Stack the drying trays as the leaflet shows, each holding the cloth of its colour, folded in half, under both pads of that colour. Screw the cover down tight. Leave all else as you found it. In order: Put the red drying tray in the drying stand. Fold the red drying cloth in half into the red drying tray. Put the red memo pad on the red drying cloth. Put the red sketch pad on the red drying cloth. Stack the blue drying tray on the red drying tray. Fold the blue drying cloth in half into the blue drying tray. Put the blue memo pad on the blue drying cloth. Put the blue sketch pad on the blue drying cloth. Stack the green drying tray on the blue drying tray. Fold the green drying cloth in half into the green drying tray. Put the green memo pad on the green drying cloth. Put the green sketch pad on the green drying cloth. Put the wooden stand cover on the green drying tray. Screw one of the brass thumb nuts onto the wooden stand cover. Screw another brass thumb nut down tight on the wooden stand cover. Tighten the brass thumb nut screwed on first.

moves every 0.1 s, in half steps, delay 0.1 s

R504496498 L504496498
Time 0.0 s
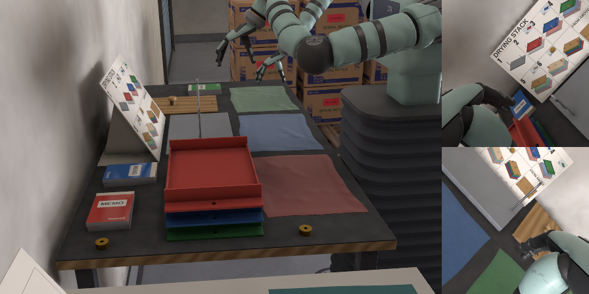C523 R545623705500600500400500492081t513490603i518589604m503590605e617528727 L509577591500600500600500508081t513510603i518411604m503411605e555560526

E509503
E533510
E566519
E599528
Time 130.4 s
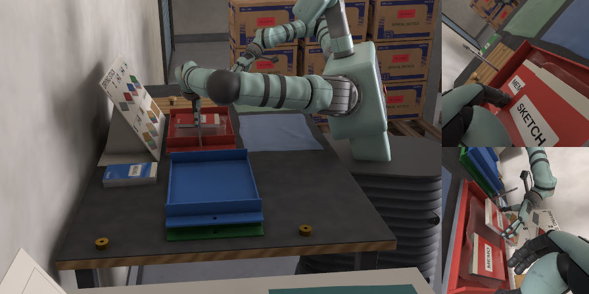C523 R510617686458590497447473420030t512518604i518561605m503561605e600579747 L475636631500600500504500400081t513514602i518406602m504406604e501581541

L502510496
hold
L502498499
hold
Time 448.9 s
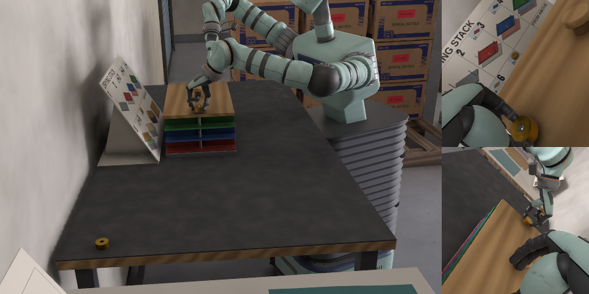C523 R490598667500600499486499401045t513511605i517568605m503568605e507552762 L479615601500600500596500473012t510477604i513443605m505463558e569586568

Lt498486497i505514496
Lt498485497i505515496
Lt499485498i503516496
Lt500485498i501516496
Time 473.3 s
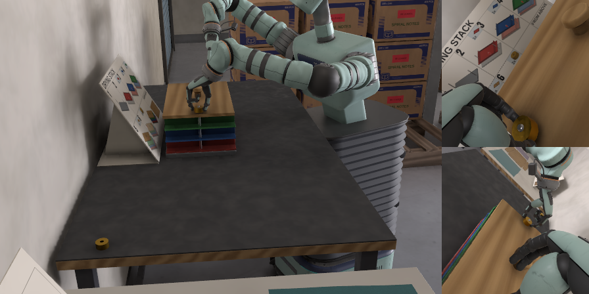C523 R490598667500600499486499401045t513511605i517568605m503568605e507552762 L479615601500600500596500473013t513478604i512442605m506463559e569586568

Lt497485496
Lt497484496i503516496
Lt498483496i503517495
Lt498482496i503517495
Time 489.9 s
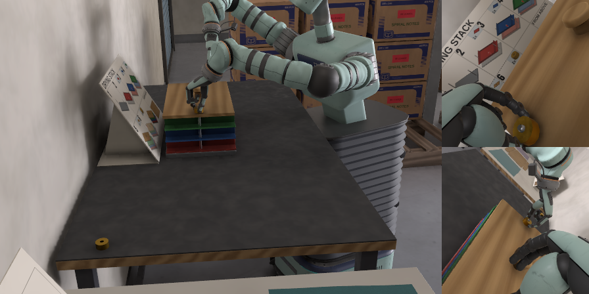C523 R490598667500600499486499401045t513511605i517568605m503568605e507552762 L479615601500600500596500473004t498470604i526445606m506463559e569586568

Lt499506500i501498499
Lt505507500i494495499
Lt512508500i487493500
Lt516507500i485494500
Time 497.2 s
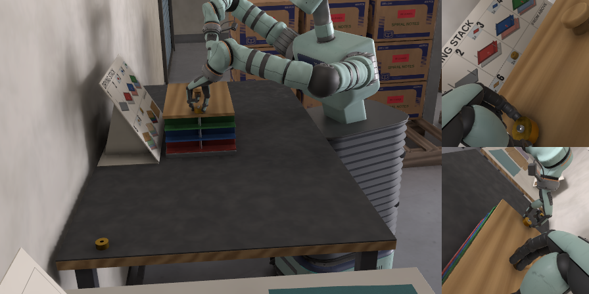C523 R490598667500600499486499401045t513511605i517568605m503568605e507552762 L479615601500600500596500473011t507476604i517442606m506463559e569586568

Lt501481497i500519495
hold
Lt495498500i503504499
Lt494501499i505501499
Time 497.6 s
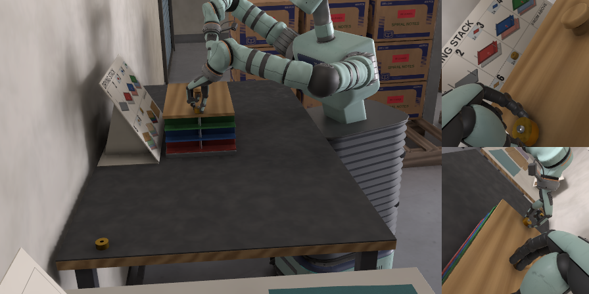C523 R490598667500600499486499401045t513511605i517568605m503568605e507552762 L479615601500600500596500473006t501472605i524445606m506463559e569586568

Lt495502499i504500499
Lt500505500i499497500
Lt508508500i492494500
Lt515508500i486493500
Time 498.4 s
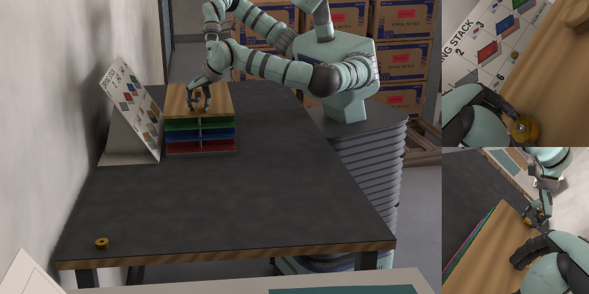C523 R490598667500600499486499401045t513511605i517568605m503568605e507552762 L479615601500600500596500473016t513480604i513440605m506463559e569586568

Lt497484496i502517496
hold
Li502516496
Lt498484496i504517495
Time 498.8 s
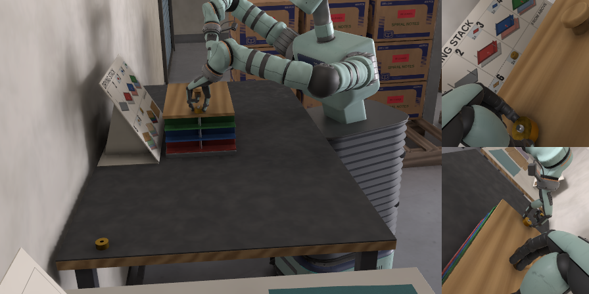C523 R490598667500600499486499401045t513511605i517568605m503568605e507552762 L479615601500600500596500473012t511477604i512442605m506463559e569586568

Lt498483496i505517495
Lt497482496
Lt498481496i502518495
Lt500481497i501519495
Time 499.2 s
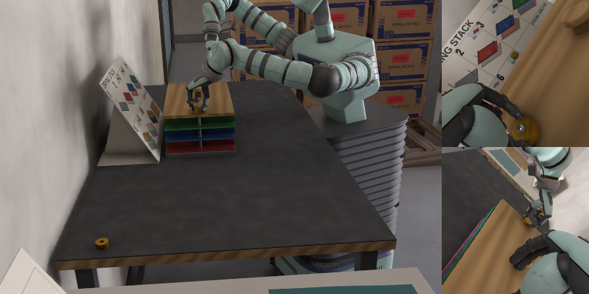C523 R490598667500600499486499401045t513511605i517568605m503568605e507552762 L479615601500600500596500473010t505475604i520443606m506463559e569586568

Lt502481497
Lt495497500i504505500
Lt495500499i504502499
Lt495502499i504500499
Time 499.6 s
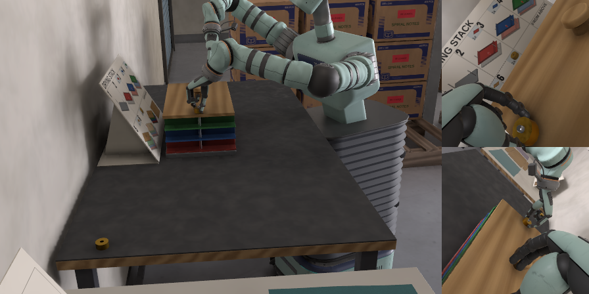C523 R490598667500600499486499401045t513511605i517568605m503568605e507552762 L479615601500600500596500473005t499472604i527445606m506463559e569586568

Lt498504500i500498499
Lt505508500i494494500
Lt512508500i487493500
Lt516507500i485495500
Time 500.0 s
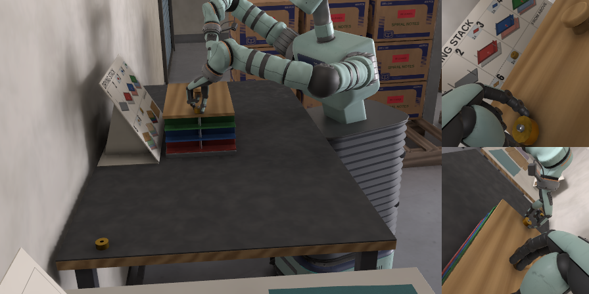C523 R490598667500600499486499401045t513511605i517568605m503568605e507552762 L479615601500600500596500473014t502478604i522440605m506463559e569586568

Lt512502500i490500500
Lt506494499i496507499
Lt502485497i500515497
Lt501483496i502517496
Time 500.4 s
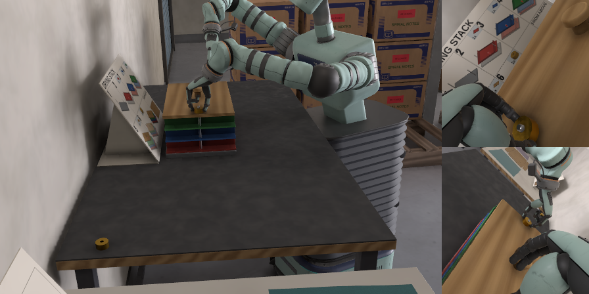C523 R490598667500600499486499401045t513511605i517568605m503568605e507552762 L479615601500600500596500473013t513478604i512441605m506463559e569586568

Lt498485496i503516496
Lt497485496i503516496
Lt497484495i503517495
Lt497483496i503517495
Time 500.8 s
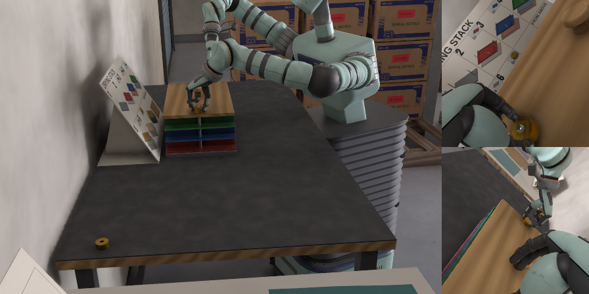C523 R490598667500600499486499401045t513511605i517568605m503568605e507552762 L479615601500600500596500473012t511477604i514442605m506463559e569586568

Lt497482496i504517495
Lt498481496i504518495
Lt499481496i502519495
Lt502481497i500519495
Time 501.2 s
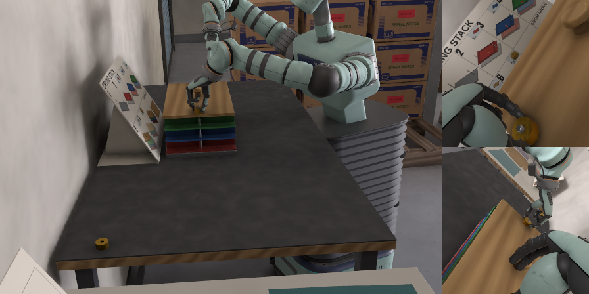C523 R490598667500600499486499401045t513511605i517568605m503568605e507552762 L479615601500600500596500473008t504474604i522444606m506463559e569586568

Lt503482497
Lt495499500i503503499
Lt494502499i504500499
Lt496504499i502499499
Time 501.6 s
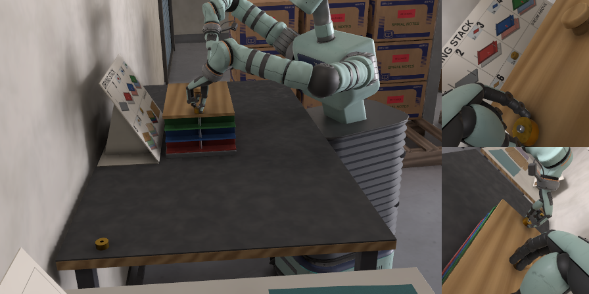C523 R490598667500600499486499401045t513511605i517568605m503568605e507552762 L479615601500600500596500473005t498472604i528445605m506463559e569586568

Lt502506500i497496500
Lt510508500i490493500
Lt515508500i485494500
Lt514504500i487497500
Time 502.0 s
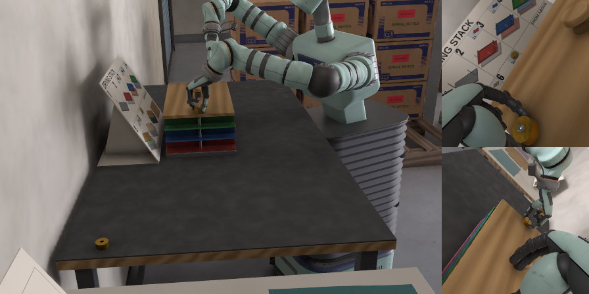C523 R490598667500600499486499401045t513511605i517568605m503568605e507552762 L479615601500600500596500473016t506479604i519439605m506463559e569586568

Lt508497499i493504499
Lt504488498i499512498
Lt501483496i502517496
Lt498485496i503517496
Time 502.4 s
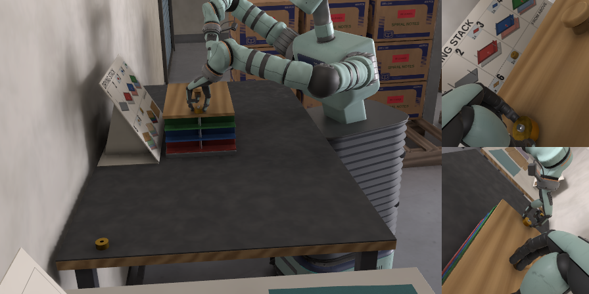C523 R490598667500600499486499401045t513511605i517568605m503568605e507552762 L479615601500600500596500473013t513477604i512441605m506463559e569586568

hold
Lt497485496
Lt498484496i504517495
Lt498483496
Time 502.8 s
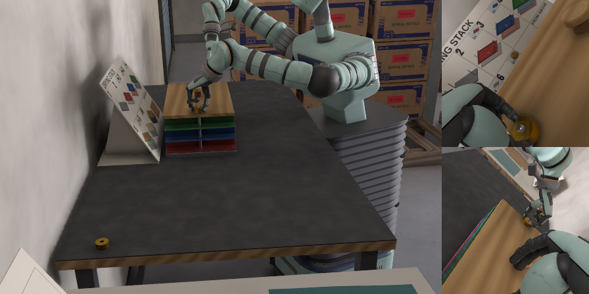C523 R490598667500600499486499401045t513511605i517568605m503568605e507552762 L479615601500600500596500473012t508477604i514442605m506463559e569586568

Lt499482496i504518495
Lt501482497
Lt502482497i500519495
hold
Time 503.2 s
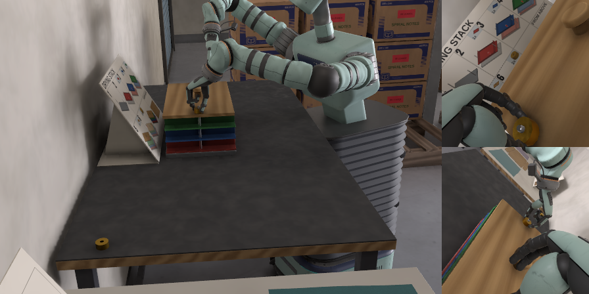C523 R490598667500600499486499401045t513511605i517568605m503568605e507552762 L479615601500600500596500473006t502472604i522444606m506463559e569586568

Lt497499500i504504499
Lt496502500i505501499
Lt496503500i505500499
L504498500t500505500i500498499
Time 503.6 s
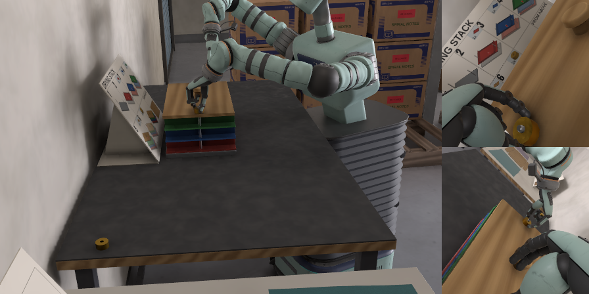C523 R490598667500600499486499401045t513511605i517568605m503568605e507552762 L479615601500600500596500473007t497473604i529445605m506463559e569586568

Lt507507500i493495500
Lt513508500i486493500
Lt515506500i485495500
Lt511501500i491501500
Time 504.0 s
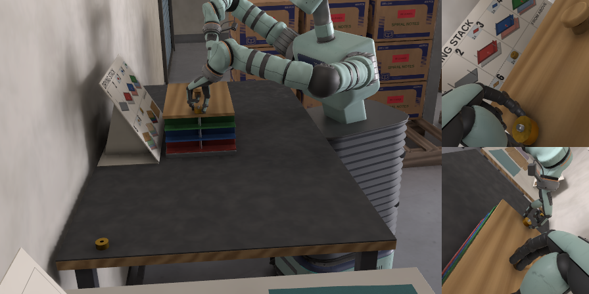C523 R490598667500600499486499401045t513511605i517568605m503568605e507552762 L479615601500600500596500473018t509481604i516438605m506463559e569586568

Lt505492499i497509499
Lt502484497i501516497
Lt501483496i502517496
Lt497485496
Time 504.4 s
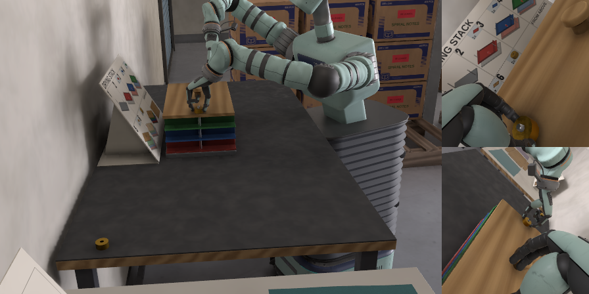C523 R490598667500600499486499401045t513511605i517568605m503568605e507552762 L479615601500600500596500473012t513477604i512442605m506463559e569586568

Lt497485496i503516496
Lt497484495i504517495
Lt497483496i504517495
Lt498482496i504518495
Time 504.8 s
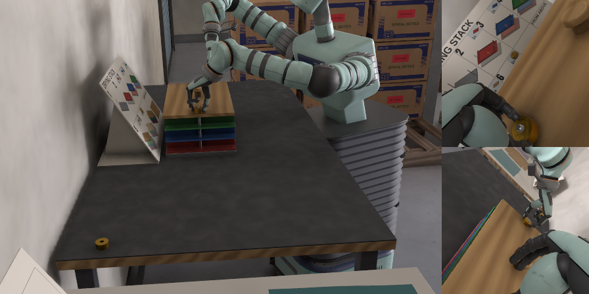C523 R490598667500600499486499401045t513511605i517568605m503568605e507552762 L479615601500600500596500473011t508476604i515442605m506463559e569586568

Lt500481497i503518495
Lt501481497
Lt503482497i499519495
Lt505483497
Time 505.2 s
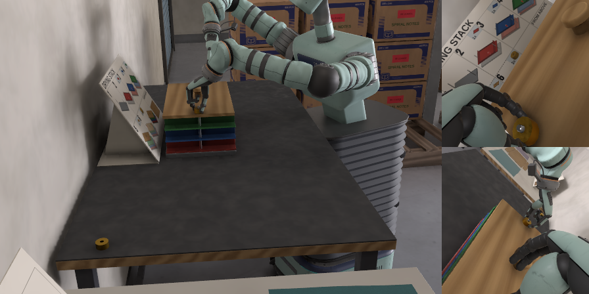C523 R490598667500600499486499401045t513511605i517568605m503568605e507552762 L479615601500600500596500473005t501471604i523445606m506463559e569586568

Lt496501500i504503499
Lt495504500i505500499
Lt497505500i502498499
Lt504507500i496495500
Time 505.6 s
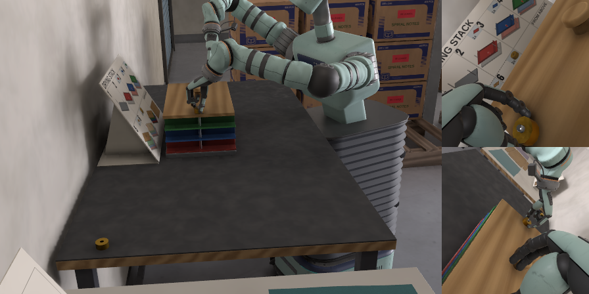C523 R490598667500600499486499401045t513511605i517568605m503568605e507552762 L479615601500600500596500473007t496473604i529445605m506463559e569586568

Lt512508500i489493500
Lt516507500i485494500
Lt513503500i489498500
Lt507496499i494506499
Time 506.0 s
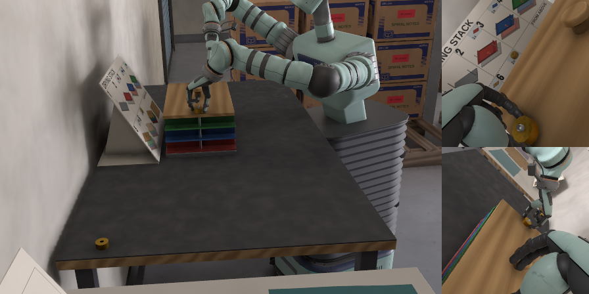C523 R490598667500600499486499401045t513511605i517568605m503568605e507552762 L479615601500600500596500473018t511481604i514438605m506463559e569586568

Lt503487497i500514497
Lt501483496i502518496
Lt497484496
hold
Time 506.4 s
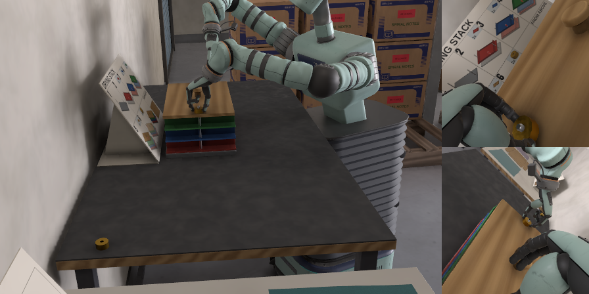C523 R490598667500600499486499401045t513511605i517568605m503568605e507552762 L479615601500600500596500473012t512477604i512442605m506463559e569586568

Lt497484496i503516496
Lt498484496i504517495
Lt499483496i505517495
Lt499482496i504518495
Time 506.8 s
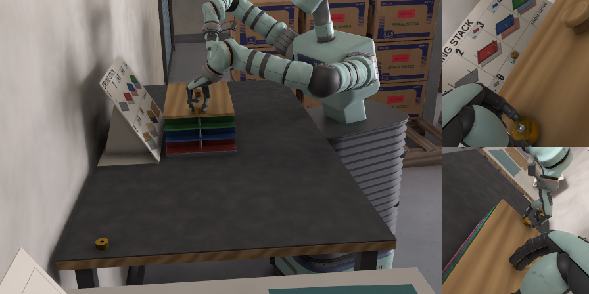C523 R490598667500600499486499401045t513511605i517568605m503568605e507552762 L479615601500600500596500473011t507476604i516442606m506463559e569586568

Lt500481497i503518495
Li500519495
Lt503483497
L506498503502502500500t495500500i503504499
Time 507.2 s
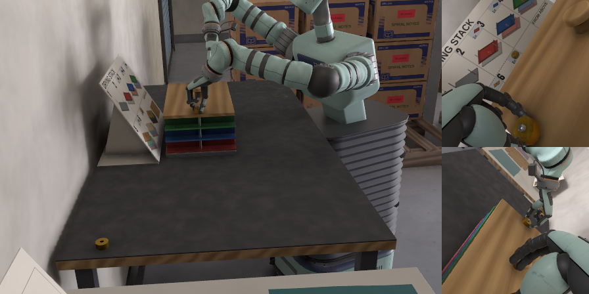C523 R490598667500600499486499401045t513511605i517568605m503568605e507552762 L479615601500600500596500473005t502471604i524445606m506463559e569586568

Lt494503500i505501499
Lt495504500
Lt500506500i499498500
L502496500t508508500i492494500
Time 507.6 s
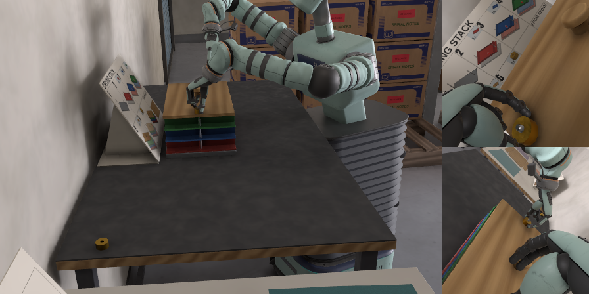C523 R490598667500600499486499401045t513511605i517568605m503568605e507552762 L480615601500600501596500472008t496474604i528444605m506463559e569587568

Lt515508500i486493500
Lt515506500i486496500
Lt510499499i492502499
Lt504490498i497511498
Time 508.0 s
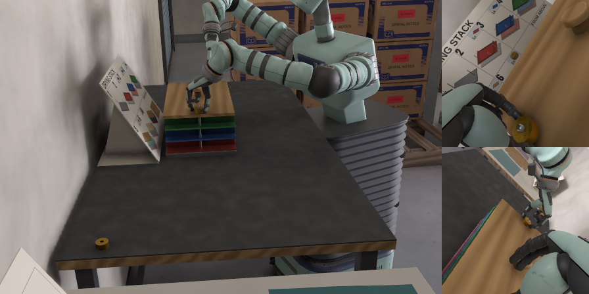C523 R490598667500600499486499401045t513511605i517568605m503568605e507552762 L479615601500600501596500472018t513481605i513438606m506463559e569587568

Lt501483496i501517496
Lt497484496i502517496
hold
Lt497485496i503517496
Lt497484495i504517495
Lt497483496i505517495
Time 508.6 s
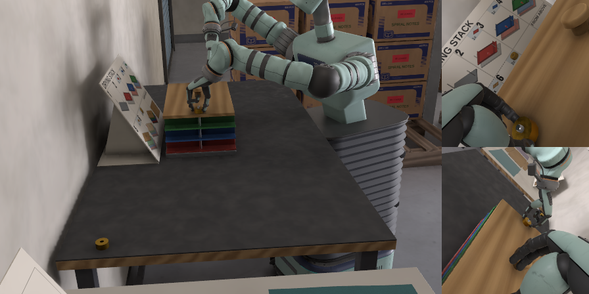C523 R490598667500600499486499401045t513511605i517568605m503568605e507552762 L479615601500600501596500472012t511477604i513442605m506463559e569587568

Lt497482496i505518495
Lt497481496
Lt497480496i501519495
Lt498480496
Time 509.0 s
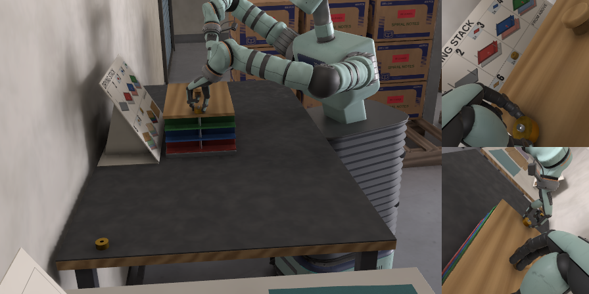C523 R490598667500600499486499401045t513511605i517568605m503568605e507552762 L479615601500600501596500473010t509476605i520443606m506463559e569587568

Lt490495499i504505499
Lt489498498i505503499
Lt490499498i506501499
Lt497502499i502499499
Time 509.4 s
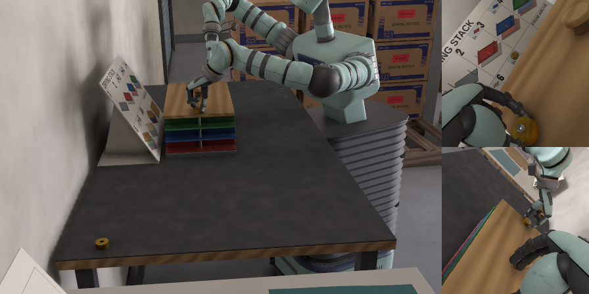C523 R490598667500600499486499401045t513511605i517568605m503568605e507552762 L479615601500600501596500473007t498473604i527445606m506463559e569587568

Lt505507500i495495500
Lt513508500i488493500
Lt516507500i485495500
Lt512502500i489499500
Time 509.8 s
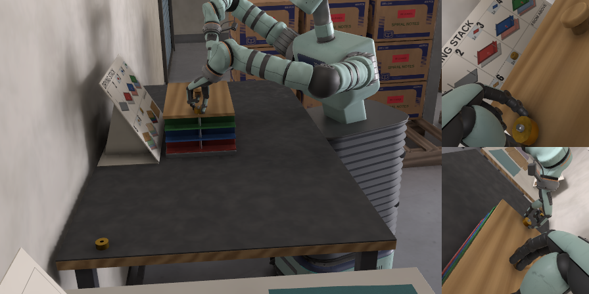C523 R490598667500600499486499401045t513511605i517568605m503568605e507552762 L479615601500600501596500472016t505479604i520439605m506463559e569587568

Lt506494499i495507499
Lt502485497i500515497
Lt501482496i502517496
Lt498484496i503516496
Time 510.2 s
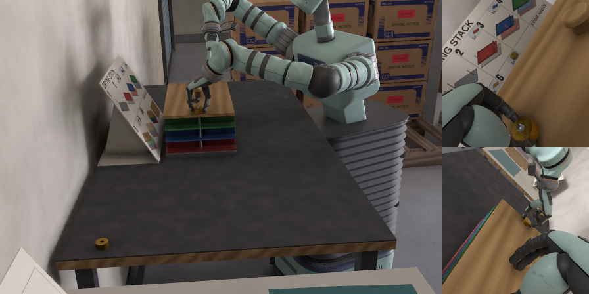C523 R490598667500600499486499401045t513511605i517568605m503568605e507552762 L479615601500600501596500472012t513477604i512442605m506463559e569587568

Lt497485496i503516496
Lt497484495i504516495
Lt497484496i504517495
Lt498483496i504517495
Lt498482496i504518495
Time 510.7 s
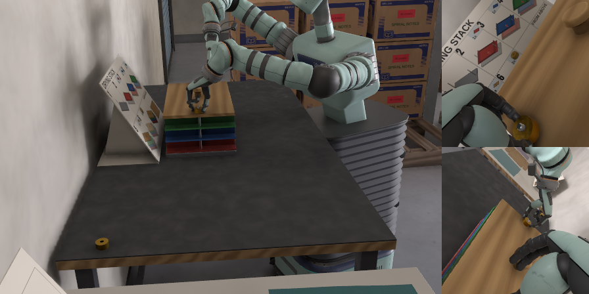C523 R490598667500600499486499401045t513511605i517568605m503568605e507552762 L479615601500600501596500473010t509476604i515442605m506463559e569587568

Lt499482497
Lt499482497i501519495
L505496507i499520495
Lt492500499i505505499
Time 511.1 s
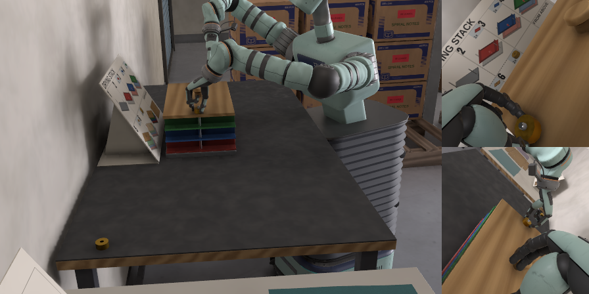C523 R490598667500600499486499401045t513511605i517568605m503568605e507552762 L479615600500600501596500473006t505472605i522443606m506463559e569586568

Lt491502499i506503499
Lt494503499i504501499
L504496500t501506500i498496500
Lt509508500i490493500
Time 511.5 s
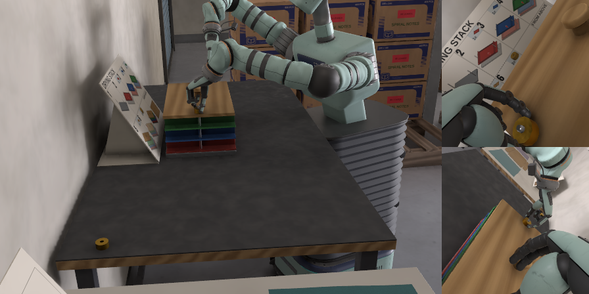C523 R491598667500600499486499401045t513511605i517568605m503568605e507552762 L480615601500600501596500472007t497474604i528445605m506463559e569587568

L500498500t515508500i485493500
Lt514504500i487497500
Lt509497499i494504499
Lt504488498i499513498
